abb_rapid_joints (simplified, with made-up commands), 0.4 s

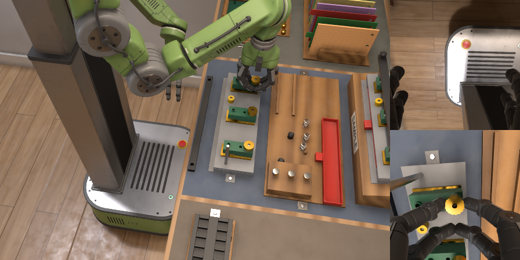R joints -26 -2 14 104 112 158 141, 399 -37 891, 0 0 -100, 100 -4 0, 19, tips 19 -18 147, 18 18 146, -18 6 142, -18 -6 143. L joints -22 -32 -8 92 164 61 -85, 127 180 602, 0 0 -100, 0 -100 0, 126, tips 18 74 147, 18 -74 147, -18 -74 147, -18 74 147. Torso joints 777. Base. Camera 357 -750 1692, -10 55 -83, 99 16 -1
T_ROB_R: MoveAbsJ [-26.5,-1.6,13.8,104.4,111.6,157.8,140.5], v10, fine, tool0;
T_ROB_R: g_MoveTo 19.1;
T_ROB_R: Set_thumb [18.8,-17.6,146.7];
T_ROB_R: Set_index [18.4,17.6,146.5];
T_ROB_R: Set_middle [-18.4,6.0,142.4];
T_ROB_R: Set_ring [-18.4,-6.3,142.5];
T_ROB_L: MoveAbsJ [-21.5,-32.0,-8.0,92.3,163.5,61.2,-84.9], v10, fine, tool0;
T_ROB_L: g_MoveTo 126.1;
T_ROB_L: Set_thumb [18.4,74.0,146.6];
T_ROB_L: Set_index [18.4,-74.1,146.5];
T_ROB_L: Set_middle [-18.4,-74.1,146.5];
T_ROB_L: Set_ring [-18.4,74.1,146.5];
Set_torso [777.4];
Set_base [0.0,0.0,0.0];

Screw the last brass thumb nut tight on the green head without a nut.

T_ROB_R: MoveAbsJ [-26.9,-1.2,11.8,106.4,110.5,158.9,152.2], v20, fine, tool0;
T_ROB_R: g_MoveTo 22.5;
T_ROB_R: Set_thumb [18.9,-19.0,146.7];
T_ROB_R: Set_index [18.4,19.7,146.8];
T_ROB_R: Set_middle [-18.4,8.7,142.9];
T_ROB_R: Set_ring [-18.4,-9.0,143.0];
Set_base [-0.2,0.0,0.0];
